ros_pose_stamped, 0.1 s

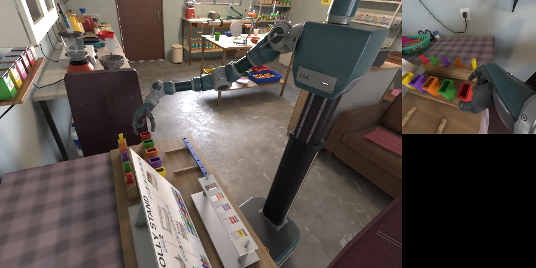R 545 -452 113, 18 69 -71, 97 -25 0, 38, tips 15 10 124, 15 83 125, 6 44 74, -10 40 66, -22 39 60. Camera 851 315 673, -52 -62 -58, -79 61 6
pose: {position: {x: 0.5454, y: -0.4521, z: 0.1125}, orientation: {x: -0.730, y: -0.566, z: -0.303, w: 0.235}}
gripper: {position: 0.0379}
thumb: {thumb_x: 0.0152, thumb_y: 0.0105, thumb_z: 0.1242}
index: {index_x: 0.0150, index_y: 0.0830, index_z: 0.1255}
middle: {middle_x: 0.0060, middle_y: 0.0438, middle_z: 0.0743}
ring: {ring_x: -0.0099, ring_y: 0.0401, ring_z: 0.0662}
little: {little_x: -0.0217, little_y: 0.0391, little_z: 0.0600}

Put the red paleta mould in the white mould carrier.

pose: {position: {x: 0.5473, y: -0.4450, z: 0.1044}, orientation: {x: -0.732, y: -0.563, z: -0.304, w: 0.234}}
gripper: {position: 0.0381}
thumb: {thumb_x: 0.0153, thumb_y: 0.0103, thumb_z: 0.1241}
index: {index_x: 0.0150, index_y: 0.0832, index_z: 0.1255}
middle: {middle_x: 0.0060, middle_y: 0.0438, middle_z: 0.0746}
ring: {ring_x: -0.0102, ring_y: 0.0402, ring_z: 0.0665}
little: {little_x: -0.0215, little_y: 0.0391, little_z: 0.0601}
